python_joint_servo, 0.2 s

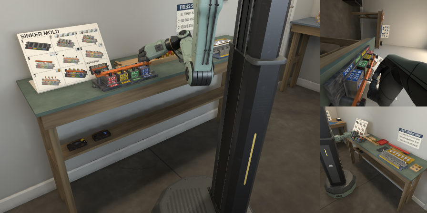R joints 91 -1 106 67 -88 -137, 292 -439 959, 54 -65 -53, 80 59 9, 2, tips 23 39 129, 24 67 131, 8 53 82, -13 50 73. Torso joints 725. Base. Camera 336 900 1420, -9 -87 -49, -99 11 -1
arm.servo_j([1.588, -0.011, 1.852, 1.164, -1.529, -2.399])
arm.gripper.move(0.002)
arm.move_thumb(0.023, 0.039, 0.129)
arm.move_index(0.024, 0.067, 0.131)
arm.move_middle(0.008, 0.053, 0.082)
arm.move_ring(-0.013, 0.050, 0.073)
torso.move(0.725)
base.move(0.000, 0.000, 0.000)

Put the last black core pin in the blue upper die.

arm.servo_j([1.587, -0.012, 1.842, 1.164, -1.524, -2.409])
arm.gripper.move(0.000)
arm.move_thumb(0.023, 0.042, 0.128)
arm.move_index(0.026, 0.064, 0.130)
arm.move_middle(0.008, 0.053, 0.081)
